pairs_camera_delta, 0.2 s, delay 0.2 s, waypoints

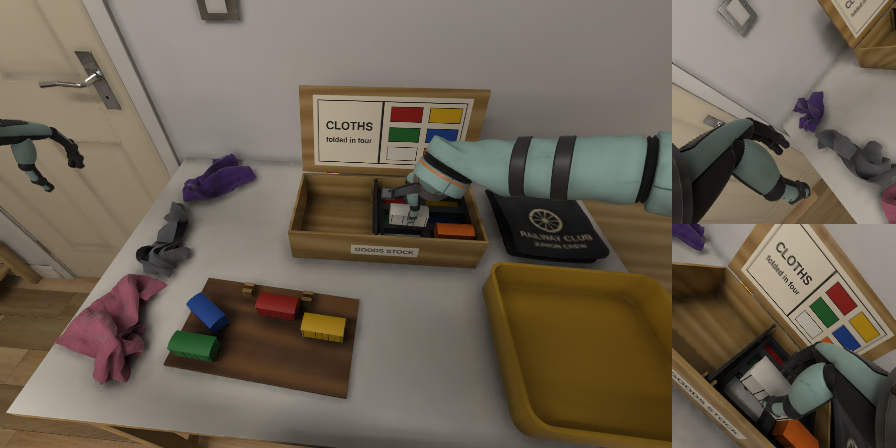R 148 -27 621, 1 69 72, 7 -72 69, 27, tips 14 19 105, 18 59 105, 4 59 105. L -461 -86 527, 1 69 73, -16 72 -68, 50, tips 13 -8 105, 18 -70 106, 4 -70 105. Base. Head 5 38. Camera 563, -1 -68 -73

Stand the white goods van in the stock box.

R: position x=+0 y=+17 z=+18 rotation rx=+0.2 ry=+0.1 rz=+0.0 grip=-14 thumb thumb_x=+1 thumb_y=+12 thumb_z=-2 index index_x=+0 index_y=-7 index_z=-2 middle middle_x=+0 middle_y=-5 middle_z=-2 | L: position x=-1 y=+0 z=-1 rotation rx=+0.1 ry=+0.2 rz=+0.2 thumb thumb_x=+0 thumb_y=-1 thumb_z=+0 index index_x=+0 index_y=+0 index_z=+0 middle middle_x=+0 middle_y=+0 middle_z=+0 | base forward=+0 left=+1 turn_left=+0.0 | head pan=+0.2 tilt=-0.3
